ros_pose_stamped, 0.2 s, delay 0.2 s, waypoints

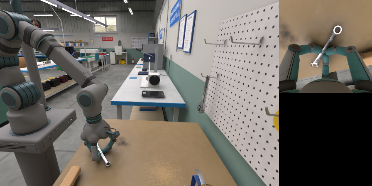R 429 -113 -1, 3 0 -100, -77 -64 -2, 9, tips 0 -22 161, 8 6 161, -9 6 160. Camera 636 -570 467, -6 94 -34, 100 7 1
pose: {position: {x: 0.4291, y: -0.1129, z: -0.0011}, orientation: {x: -0.906, y: 0.424, z: -0.013, w: 0.005}}
gripper: {position: 0.0088}
thumb: {thumb_x: 0.0000, thumb_y: -0.0216, thumb_z: 0.1608}
index: {index_x: 0.0085, index_y: 0.0055, index_z: 0.1605}
middle: {middle_x: -0.0091, middle_y: 0.0059, middle_z: 0.1604}

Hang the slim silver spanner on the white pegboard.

pose: {position: {x: 0.4294, y: -0.1128, z: 0.0130}, orientation: {x: -0.907, y: 0.419, z: -0.050, w: 0.014}}
gripper: {position: 0.0000}
thumb: {thumb_x: 0.0000, thumb_y: -0.0182, thumb_z: 0.1593}
index: {index_x: 0.0043, index_y: 0.0028, index_z: 0.1574}
middle: {middle_x: -0.0051, middle_y: 0.0031, middle_z: 0.1574}
